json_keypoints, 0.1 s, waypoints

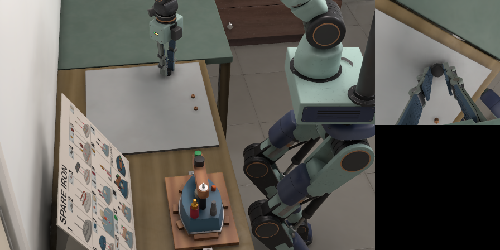R 466 -184 817, 0 0 -100, -65 -76 0, 25. Base. Camera 420 1418 1988, -1 -75 -66, -100 1 1
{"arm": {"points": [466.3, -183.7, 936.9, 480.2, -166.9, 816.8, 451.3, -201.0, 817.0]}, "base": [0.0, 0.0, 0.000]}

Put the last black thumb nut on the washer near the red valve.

{"arm": {"points": [465.7, -183.5, 946.9, 476.5, -171.4, 826.8, 455.0, -196.4, 826.9]}, "base": [0.1, 0.0, 0.000]}
